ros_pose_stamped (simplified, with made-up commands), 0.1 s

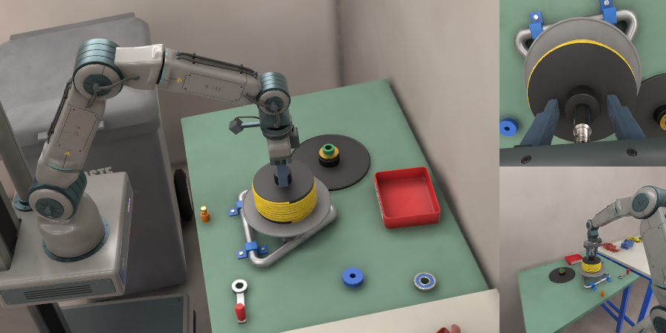R 578 -23 171, 0 0 -100, -2 100 0, 56. Camera 591 -1305 1379, -5 73 -68, 99 -5 -12
pose: {position: {x: 0.5782, y: -0.0226, z: 0.1707}, orientation: {x: 0.009, y: -1.000, z: -0.001, w: 0.001}}
gripper: {position: 0.0561}

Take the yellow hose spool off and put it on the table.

gripper: {position: 0.0073}
